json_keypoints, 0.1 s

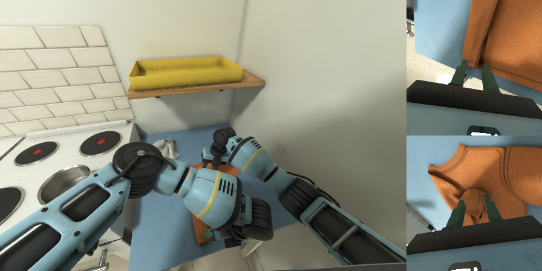R 543 -46 847, -10 31 -95, 4 -95 -32, 40. L 293 -41 844, 9 49 -87, 18 -86 -47, 32. Base. Head -3 40. Camera 158 -4 1396, 76 -4 -65, -5 -100 0
{"right": {"points": [555.5, -82.9, 960.1, 542.0, -17.1, 856.2, 544.5, -74.4, 837.1]}, "left": {"points": [282.2, -99.7, 948.5, 298.2, -63.6, 832.2, 288.6, -18.4, 856.6]}, "base": [0.0, 0.0, 0.000], "head": [-0.050, 0.702]}

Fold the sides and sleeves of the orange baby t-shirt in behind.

{"right": {"points": [556.1, -88.6, 975.6, 543.4, -26.4, 869.3, 546.0, -84.4, 852.3]}, "left": {"points": [277.8, -96.3, 966.4, 296.8, -66.6, 848.8, 287.1, -20.1, 870.5]}}
